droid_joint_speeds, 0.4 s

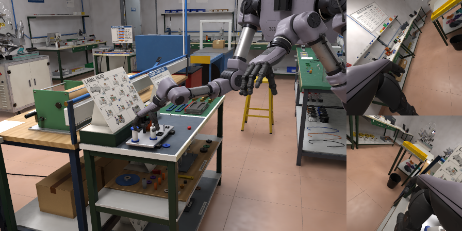R joints 18 -4 71 -27 -61 50, 584 -291 931, 4 7 -100, 76 -65 -2, 31, tips 15 14 109, 24 78 111, 5 44 74, -11 40 66, -27 38 59. L joints 14 27 138 -160 104 -172, 438 230 1196, 13 16 -98, -99 11 -12, 96, tips 15 12 123, 26 -105 124, 5 -106 125, -16 -106 122, -40 -102 103. Torso joints 627. Base. Camera 1144 922 1424, -48 -83 -30, -86 51 -2

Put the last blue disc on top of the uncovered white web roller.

[-0.16, -0.11, 0.05, -0.45, -0.22, 0.75, 0.67, 0.000, 0.000, 0.000, 0.000, 0.000, 0.000, 0.000, 0.000, 0.000, 0.000, 0.000, 0.000, 0.000, 0.000, 0.000, 0.00, 0.00, 0.00, 0.00, 0.00, 0.00, 0.00, 0.000, 0.000, 0.000, 0.000, 0.000, 0.000, 0.000, 0.000, 0.000, 0.000, 0.000, 0.000, 0.000, 0.000, 0.000, 0.000, 0.000, 0.000, 0.000]
